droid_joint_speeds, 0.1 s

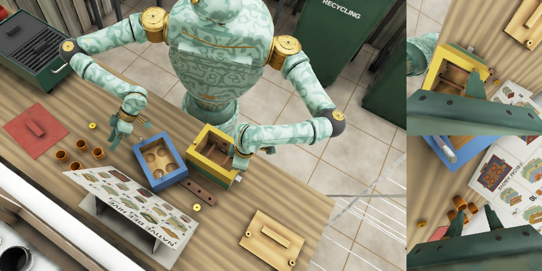R joints 89 61 -94 134 69 -115 0, 503 -306 116, 61 -34 -72, 77 48 42, 46. L joints 103 40 -83 107 -129 120 114, 498 168 185, 0 0 -100, 100 -5 0, 0. Torso joints 226. Base. Camera 940 78 1175, -47 -5 -88, -22 97 7

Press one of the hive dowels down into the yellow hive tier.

[0.11, -0.26, 0.26, -0.32, 0.76, 0.10, 0.69, 0.58, -0.01, -0.01, 0.00, -0.01, 0.00, -0.01, 0.00, 1.00, 0.000, 0.000, 0.000, 0.00]
